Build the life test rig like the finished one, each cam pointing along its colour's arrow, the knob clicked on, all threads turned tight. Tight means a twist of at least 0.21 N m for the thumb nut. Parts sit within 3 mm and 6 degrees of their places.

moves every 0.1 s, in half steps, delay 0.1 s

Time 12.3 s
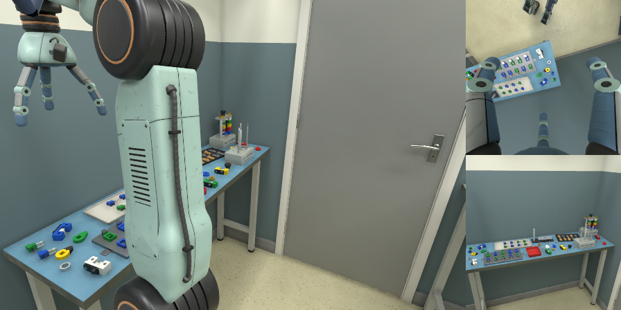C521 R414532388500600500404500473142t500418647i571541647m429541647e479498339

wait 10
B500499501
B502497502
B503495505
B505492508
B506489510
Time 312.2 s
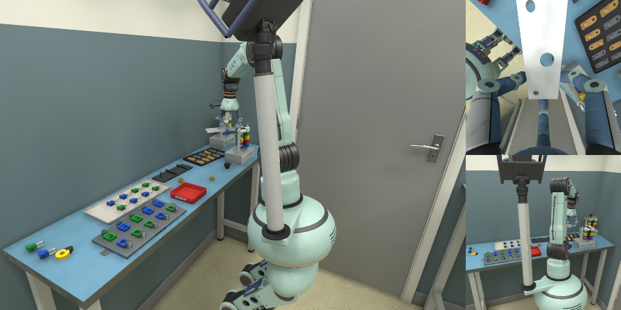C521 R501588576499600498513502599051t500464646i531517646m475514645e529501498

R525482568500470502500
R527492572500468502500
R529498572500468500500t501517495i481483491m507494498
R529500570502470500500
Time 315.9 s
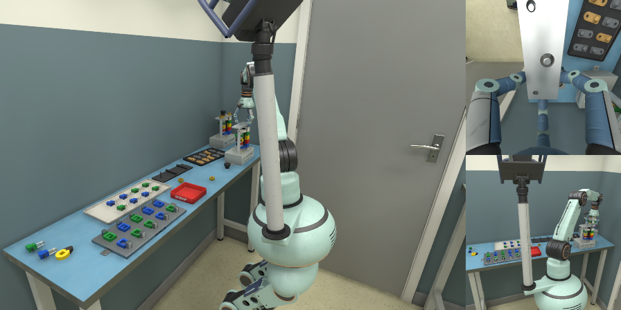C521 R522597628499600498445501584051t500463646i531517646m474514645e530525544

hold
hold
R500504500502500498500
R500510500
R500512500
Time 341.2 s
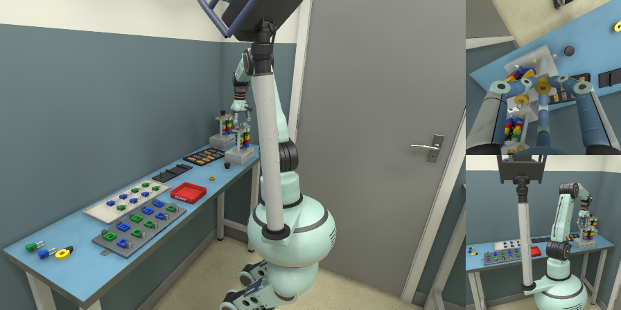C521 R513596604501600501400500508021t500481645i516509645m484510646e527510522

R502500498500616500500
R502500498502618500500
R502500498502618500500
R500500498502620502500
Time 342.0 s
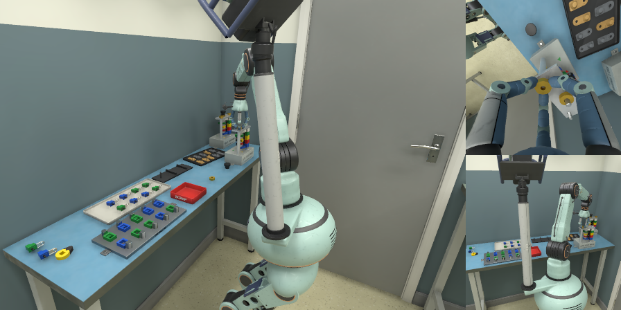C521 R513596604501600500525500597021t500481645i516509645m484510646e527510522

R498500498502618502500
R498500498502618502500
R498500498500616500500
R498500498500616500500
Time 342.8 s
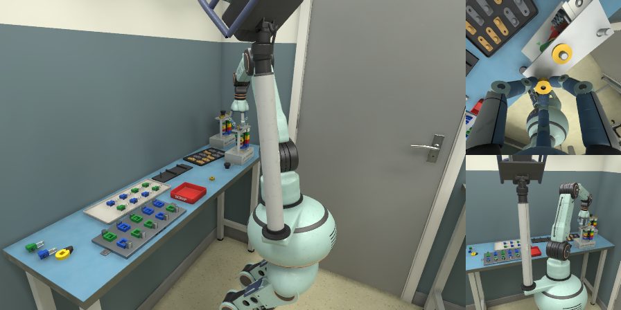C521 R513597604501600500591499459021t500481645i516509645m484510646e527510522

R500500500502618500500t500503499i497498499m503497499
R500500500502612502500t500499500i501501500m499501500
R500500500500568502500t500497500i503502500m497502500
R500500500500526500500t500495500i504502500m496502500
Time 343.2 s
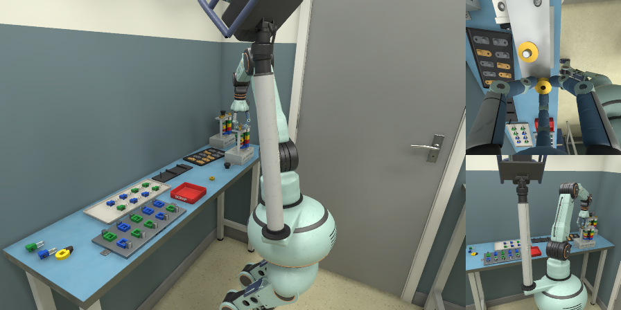C521 R513596604500600501540500408025t500479645i518510646m483511646e527509521

Rt500493500i506504500m492504500
Rt500494501i505503501m494503501
Ri504503501
R500500500500492500500
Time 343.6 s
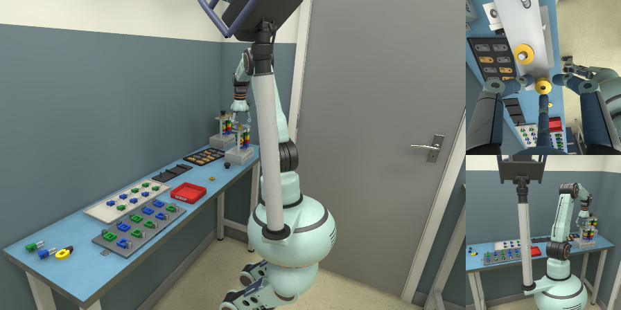C521 R513597604501600501539500408039t500472646i523513646m477514646e527509521

R500500500498450500500m499500500
R500500500498406502500m499500500
R500500500498386502500
R500500500500380500500
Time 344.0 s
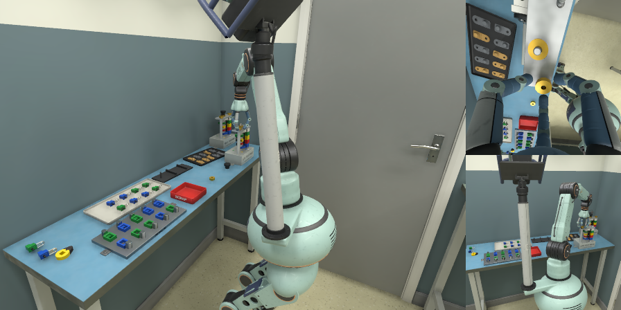C521 R513596604500600500582500443040t500472646i524514647m476514647e527510522

R500500500500378500500
R500500500500380500500
R500500500500380500500
R500500500500378500500
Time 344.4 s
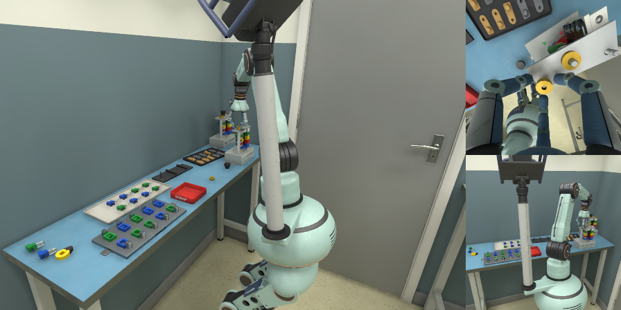C521 R513596604500600500596500529040t500472646i524514647m476514647e527510522

R500500500500380500500
R500500500500378500500
R500500500500382500500
R500500500500380500500
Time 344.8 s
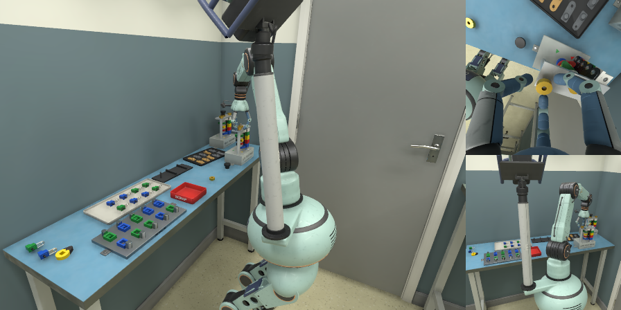C521 R513596604500600500537500593040t500472646i524514647m476514647e527510521

R500500500500380500500
R500500500500380498500t500504500i497498500m503498500
R500500500500382498500t500503499i495497498m505497498
R500500500500378500500t500503500i497498500m503498500
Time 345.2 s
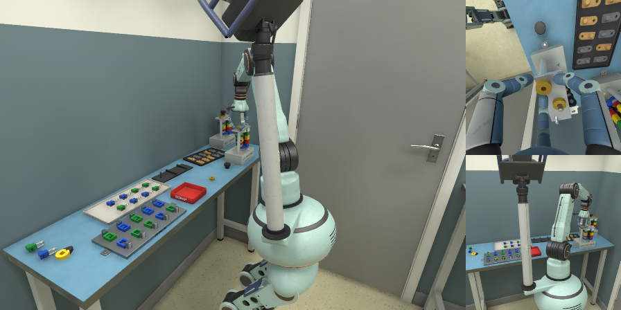C521 R513596604500600500451500587036t500474646i522513646m478513646e527510521

R500500500500382500500t500503499i495497498m505497498
R500500500500380500500t500501501i501500501m499500501
R500500500500380500500t500503499i495497498m505497498
R500500500500382498500t500499501i502501501m498501501
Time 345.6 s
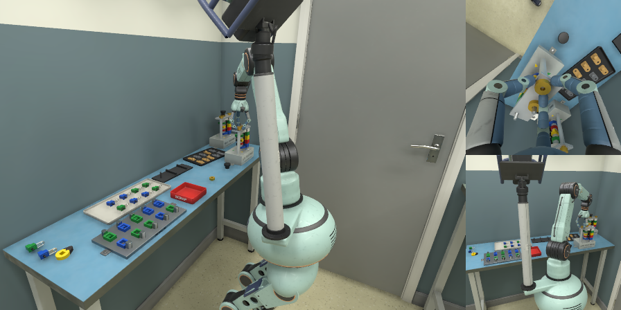C521 R513596604499600500401499516030t500476646i520511646m480511646e527509521

R500500500500382498500
R500500500500380500500t500503501i498499501m502499501
R500500500500380500500i497499501
R500500500500380500500t500505500
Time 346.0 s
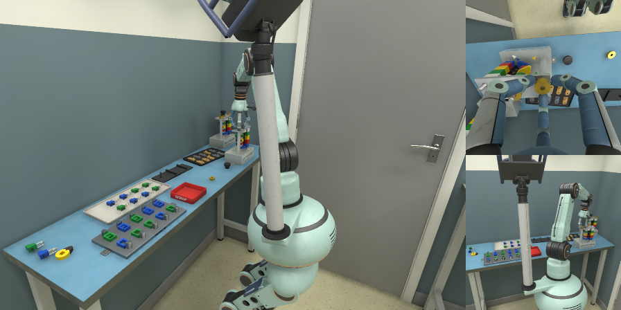C521 R513596604500600500425500434027t500478647i518510646m481511646e527510522

R500500500500380500500i496498500m504498500
R500500500500388500500t500502499i499499499m501500499
R500500500500432498500t500506497i493496496m507496496
R500500500500474500500t500511495i488492493m513493493
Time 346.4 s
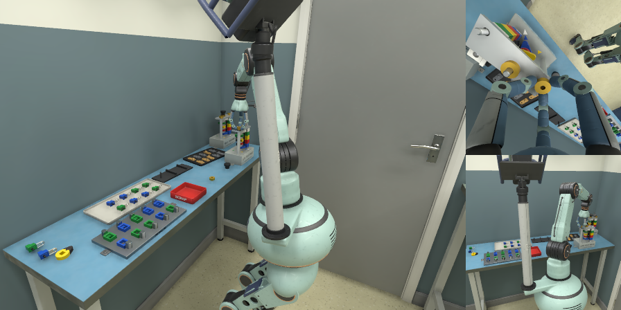C521 R513596604500600500490500401024t500479647i516511646m483510646e527510522

Rt500512495i487491493
R500500500500510500500t500509496i490492495m509495496
R498498500500550500500
R498498500500594500500i491493495m509494496
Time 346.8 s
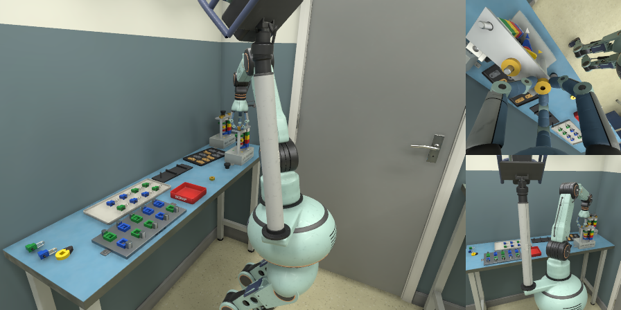C521 R513597604500600500476500403021t500480646i516509646m485510645e527510522

R500500500500614500500t500509496i489493494
R500500500500618500500t500511495i487492493m510492494
R500498500500620500500t500512494i486492492m511491493
R500498500500622500500t500513494i485491492m512490493
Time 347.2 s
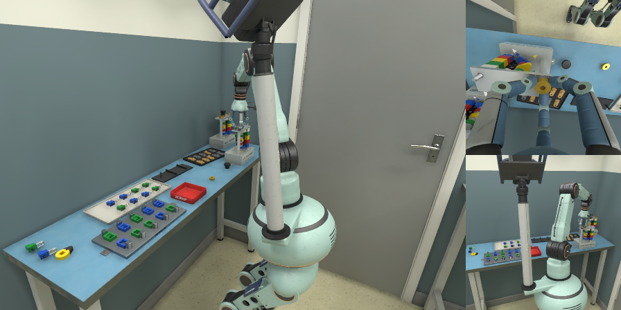C521 R513597604500600500411500455021t500480646i516509646m485510645e527510522

R502498498500622500500
R502498498500620500500
R500498498500618500500
R500498498500620500500
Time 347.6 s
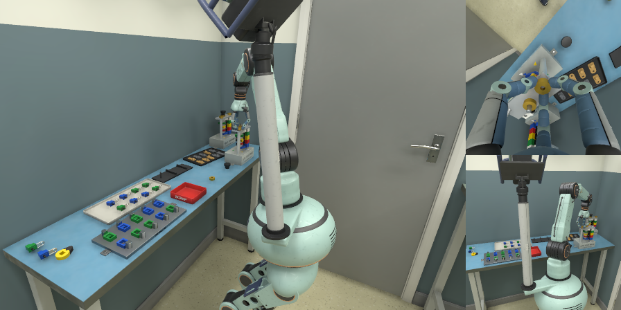C521 R513597604500600500409500542021t500481646i515510646m485509646e527510522

R502498498500620500500
R500498498500620500500
R500498498500622502500
R500498496500620502500
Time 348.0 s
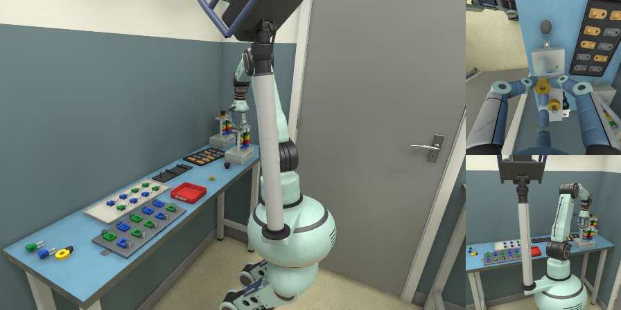C521 R513597604500600500476500597021t500481646i515510646m485510646e527510522

R500498496500618500500
R500498496500620500500
R498498496500620502500t500512495m513489492
R498498498500622502500
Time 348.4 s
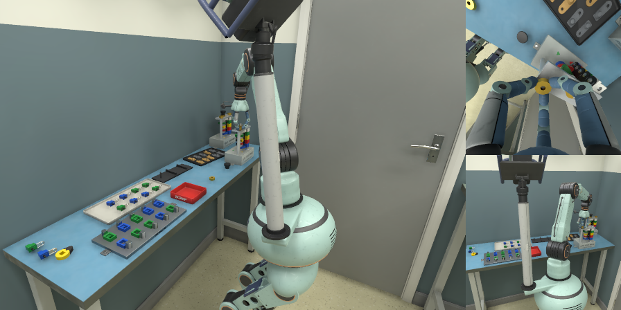C521 R513597604500600500560500580021t500481646i515510646m485510646e527510522

R498498498500620500500
R498498498500618500500
R498498498500622502500
R498498498500622502500
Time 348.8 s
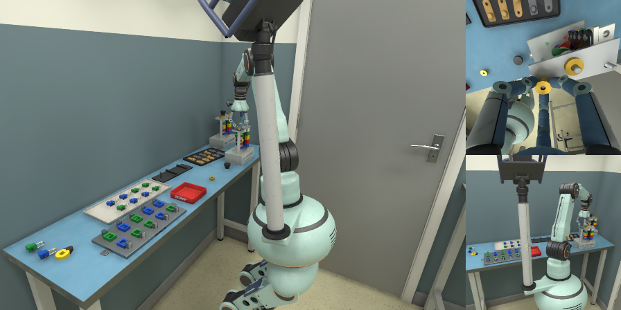C521 R513597604500600500600500504021t500481646i515510646m485510646e527510522

R498498498500622500500
R496498498500620500500t500509496i490492494m510491494
R496498500500620500500t500503498i496497498m503497498
R498498500500610500500t500499500i501501500m499501500
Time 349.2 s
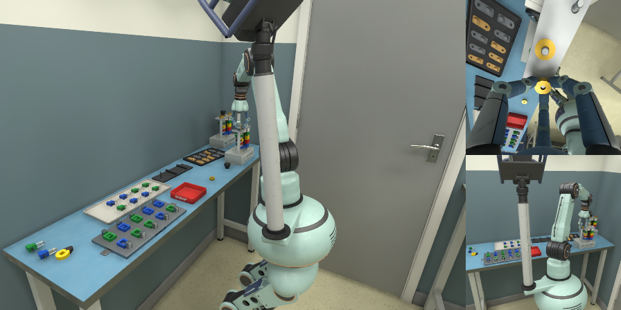C521 R513597604500600500566500425022t500481646i516510646m485510646e527510522

R498498500500572500500t500497500i502502500m497502500
Rt500495500i503503500m495502500
R500500500500504500500t500491500i507504500m491503500
R500500500t500494500
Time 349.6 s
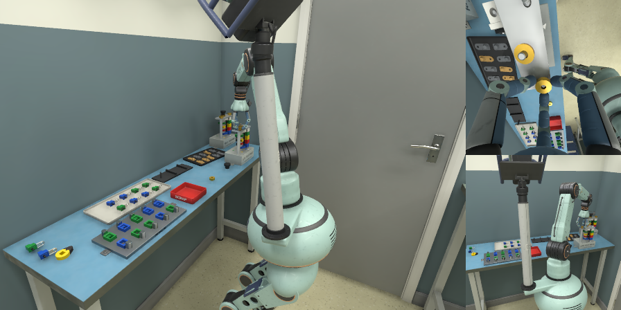C521 R513596604500600500539500408031t500475646i520512646m481512646e527510522

Rm495502501
R500500500500492500500
R500502500500450500500i501500500
R500504500500406500500
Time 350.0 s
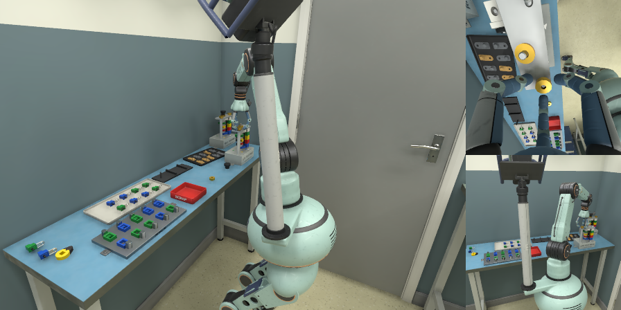C521 R513597604500600500552500414041t500472646i524515647m476514647e527510522

R500502500500384500500
R500500500500378500500
R500500500500382500500
R500500500500380500500
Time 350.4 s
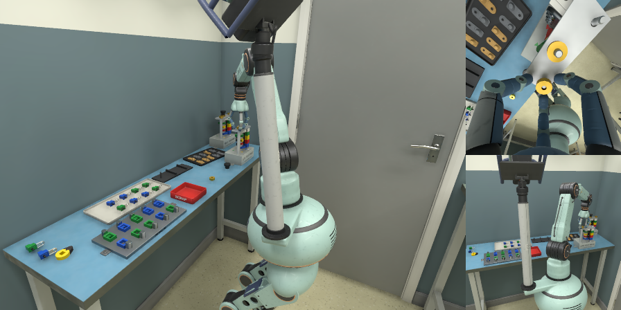C521 R513597604500600500599500484041t500472646i525514647m476514647e527510522

R500500500500378500500
R500500500500380500500
R500500500500380500500
R500500500500380500500
